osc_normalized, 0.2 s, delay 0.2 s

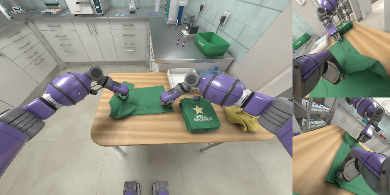R 483 -120 817, 0 0 -100, -4 100 0, 0, tips 15 37 124, 16 60 125, 6 44 73, -10 40 65. L 518 137 840, 0 0 -100, -12 99 0, 0, tips 16 -39 122, 17 -55 124, 6 -45 62, -10 -43 56. Base. Head 0 52. Camera 157 0 1320, 62 0 -78, 0 -100 0

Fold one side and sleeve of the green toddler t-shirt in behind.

[0.000, 0.000, 0.000, 0.000, 0.000, 0.000, 0.95, 0.000, 0.000, 0.000, 0.000, 0.000, 0.000, 0.000, 0.000, 0.000, 0.000, 0.000, 0.000, 0.031, 0.007, -0.025, 0.000, 0.000, 0.000, 1.00, 0.000, 0.000, 0.000, 0.000, 0.000, 0.000, 0.000, 0.000, 0.000, 0.000, 0.000, 0.000, 0.000, 0.000, 0.000, 0.000, 0.000]
